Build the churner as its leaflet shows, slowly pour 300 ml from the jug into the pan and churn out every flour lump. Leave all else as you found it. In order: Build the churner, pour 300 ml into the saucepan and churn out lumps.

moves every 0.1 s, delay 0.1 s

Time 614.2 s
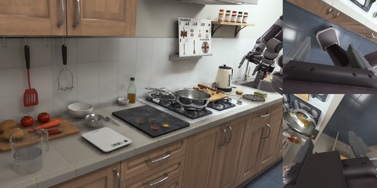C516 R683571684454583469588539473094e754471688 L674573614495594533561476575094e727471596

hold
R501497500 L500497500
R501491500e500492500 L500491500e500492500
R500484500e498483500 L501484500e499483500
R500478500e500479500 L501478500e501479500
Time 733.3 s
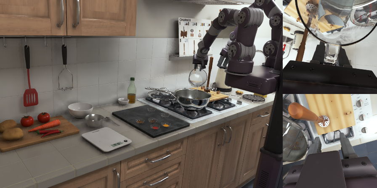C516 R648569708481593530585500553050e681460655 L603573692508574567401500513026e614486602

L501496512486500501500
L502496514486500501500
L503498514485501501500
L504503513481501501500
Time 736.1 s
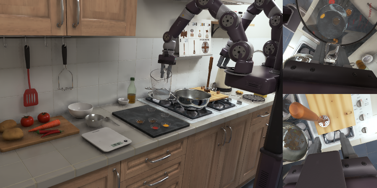C516 R647569708481593530585500553050e681460655 L536577612495599489408500539026e580468596

L479517464494503503500
L482514469495503502500
L486511476496502502500
L491507483496501502500
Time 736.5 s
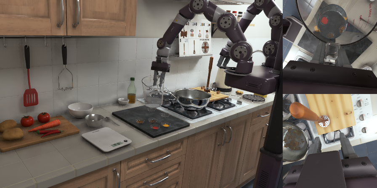C516 R647569708481593530585500553050e681460655 L526585599491598483410500543026e572474592

L496503490
L500501495
hold
hold
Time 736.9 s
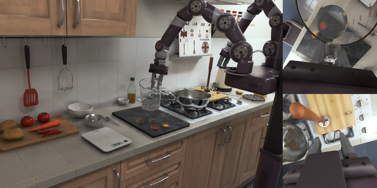C516 R647569708481593530585500553050e681460655 L524587595490598480410500543026e569476590

hold
hold
L502497500
L502497501
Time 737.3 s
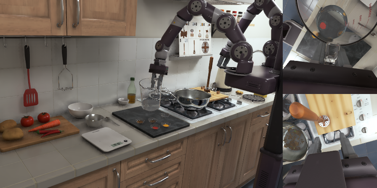C516 R647569708481593530585500553050e681460655 L524587595490598480410500543026e569476590

hold
hold
hold
L502498499 B500502500
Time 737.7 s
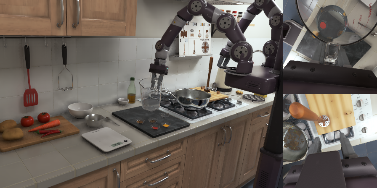C516 R647569708481593530585500553050e681460655 L524587595490598480410500543026e569476591

B500508500
L501498499499500500500 B500515500
B500521500
B500527500
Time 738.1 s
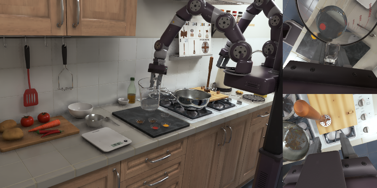C516 R644569705481593530585500553050e676460651 L520587592490597480410500543026e565476587

B500534500
B500539500
B499544500
B499549500
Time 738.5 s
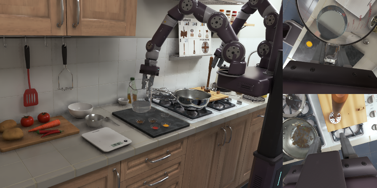C516 R632569695481593530585500553050e667460643 L509587583490597480410500543026e556476580

B500554500
B500558500
B500560500
B500564500
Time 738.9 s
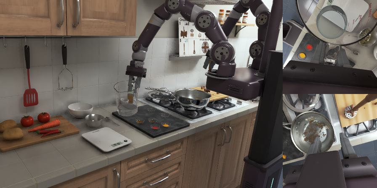C516 R614569680481593530585500553050e649460628 L490587567490597480410500543026e538476565

B499566500
B499567500
L501498498 B500567500
L501498499499500501500 B500568500
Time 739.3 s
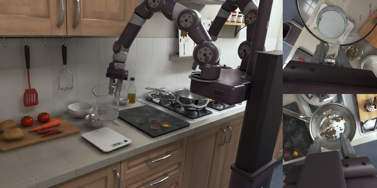C516 R591569661481593530585500553050e627460610 L467587548490598480410500543026e516476546

L501498500 B499567501
B499567501
B500564500
B500562500
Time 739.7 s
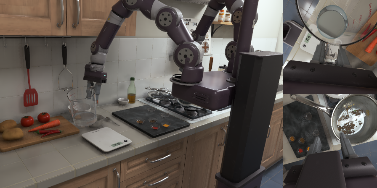C516 R567569641481593530585500553050e604460591 L444587528490597480410500543026e493476527

B500559500
B500556500
B500553500
B500548500
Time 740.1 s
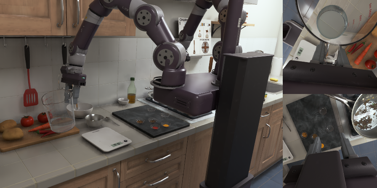C516 R548569625481593530585500553050e584460574 L425587512490597480410500543026e472476510

B500543500
B499536500
B499532500
B500526500
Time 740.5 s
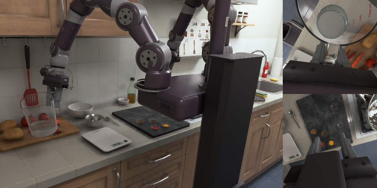C516 R534569613481593530585500553050e569460562 L411588500490597480410500543026e458476498

B500519500
B500512500
B500506500
hold
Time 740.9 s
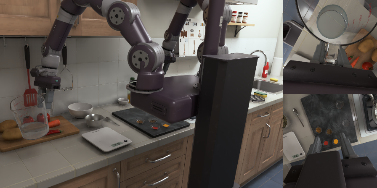C516 R528569608481593530585500553050e562460556 L405587495490597480410500543026e451476492

hold
hold
hold
hold
